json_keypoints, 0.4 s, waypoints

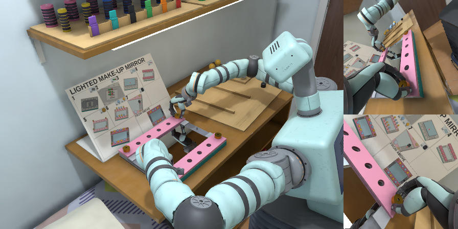R 629 -17 48, 0 -1 -100, 100 5 0, 20, tips 12 23 104, 19 56 106, 4 55 105. L 445 286 48, 0 -1 -100, -45 89 -1, 18, tips 19 -24 104, 19 -54 104, 3 -55 105. Base. Camera -12 803 754, 53 -64 -56, -79 -61 -5
{"right": {"points": [628.4, -16.3, 167.9, 608.9, -18.0, 47.9, 648.9, -16.2, 48.0], "thumb": [12.1, 22.8, 104.1], "index": [18.8, 55.7, 105.5], "middle": [3.6, 55.2, 104.9]}, "left": {"points": [444.2, 286.5, 167.5, 436.0, 302.7, 47.4, 453.0, 269.1, 47.6], "thumb": [18.7, -24.4, 104.2], "index": [18.6, -54.3, 104.4], "middle": [2.8, -54.8, 104.6]}, "base": [0.0, 0.0, 0.000]}

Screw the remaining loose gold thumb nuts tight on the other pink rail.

{"right": {"points": [628.7, -15.5, 167.8, 616.4, -16.8, 47.8, 641.4, -15.7, 47.9], "thumb": [15.1, 42.4, 97.9], "index": [17.4, 42.5, 101.3], "middle": [4.0, 49.5, 102.8]}, "left": {"points": [446.1, 286.7, 167.3, 435.0, 302.9, 47.3, 456.6, 270.3, 47.3], "thumb": [18.8, -23.1, 104.3], "index": [18.5, -55.6, 104.5], "middle": [2.9, -56.1, 104.8]}}
